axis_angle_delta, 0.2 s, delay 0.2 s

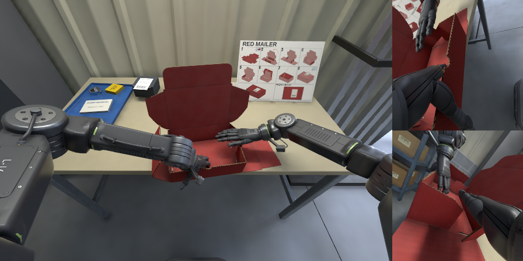R 519 -156 808, -9 39 -91, 18 91 37, 25, tips 46 88 62, 22 120 82, 3 129 85, -15 121 82, -33 103 72. L 402 4 798, -19 17 -97, -73 64 25, 81, tips 13 32 89, 18 -110 90, 3 -110 91, -10 -111 87, -26 -105 70. Base. Head 0 47. Camera 132 -1 1337, 68 0 -73, 0 -100 0

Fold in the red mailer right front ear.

right position: -0.3 0.0 -1.7; rotation: 0.34 -0.92 0.18 6.5; gripper: 2.5; thumb: 0.1 0.0 0.0; index: 0.1 0.0 -0.1; middle: 0.0 0.0 0.0; ring: 0.1 0.0 0.1; little: 0.0 0.1 -0.1
left position: -0.2 0.2 -0.5; rotation: 0.59 0.81 0.00 2.0; thumb: -0.1 0.0 0.0; index: 0.0 0.0 0.0; middle: 0.0 1.2 0.6; little: 0.0 -0.1 -0.1
base: 0.0 0.0 0.0
head: -0.1 0.0
